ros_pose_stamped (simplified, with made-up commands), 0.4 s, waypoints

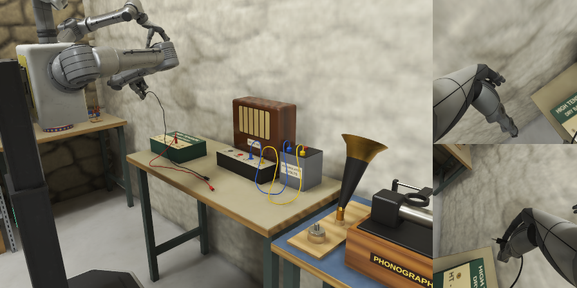R 518 310 290, 46 -10 -89, 57 79 21, 0, tips 18 39 122, 19 60 123, 7 49 67, -11 47 60. L 644 361 528, 0 0 -100, -100 0 0, 104, tips 9 10 133, 25 -112 135, 7 -113 135, -11 -113 131. Base. Camera -184 -1406 610, 52 79 -31, 82 -56 -5
right_pose: {position: {x: 0.5181, y: 0.3103, z: 0.2903}, orientation: {x: 0.319, y: 0.917, z: 0.030, w: 0.238}}
right_gripper: {position: 0.0000}
right_thumb: {thumb_x: 0.0178, thumb_y: 0.0391, thumb_z: 0.1218}
right_index: {index_x: 0.0193, index_y: 0.0601, index_z: 0.1233}
right_middle: {middle_x: 0.0074, middle_y: 0.0486, middle_z: 0.0675}
right_ring: {ring_x: -0.0111, ring_y: 0.0472, ring_z: 0.0598}
left_pose: {position: {x: 0.6441, y: 0.3609, z: 0.5280}, orientation: {x: 0.708, y: -0.707, z: -0.001, w: 0.001}}
left_gripper: {position: 0.1037}
left_thumb: {thumb_x: 0.0088, thumb_y: 0.0099, thumb_z: 0.1331}
left_index: {index_x: 0.0249, index_y: -0.1125, index_z: 0.1349}
left_middle: {middle_x: 0.0065, middle_y: -0.1126, middle_z: 0.1353}
left_ring: {ring_x: -0.0114, ring_y: -0.1133, ring_z: 0.1313}
base: {forward: 0.0000, left: 0.0000, turn_left: 0.000}

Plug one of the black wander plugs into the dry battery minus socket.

right_pose: {position: {x: 0.5255, y: 0.2690, z: 0.1886}, orientation: {x: 0.176, y: 0.879, z: -0.029, w: 0.441}}
right_gripper: {position: 0.0004}
right_thumb: {thumb_x: 0.0188, thumb_y: 0.0588, thumb_z: 0.1139}
right_index: {index_x: 0.0231, index_y: 0.0412, index_z: 0.1123}
right_middle: {middle_x: 0.0074, middle_y: 0.0483, middle_z: 0.0681}
left_pose: {position: {x: 0.6439, y: 0.3614, z: 0.5277}, orientation: {x: 0.708, y: -0.706, z: 0.000, w: 0.000}}
base: {forward: 0.0003, left: 0.0004, turn_left: 0.000}
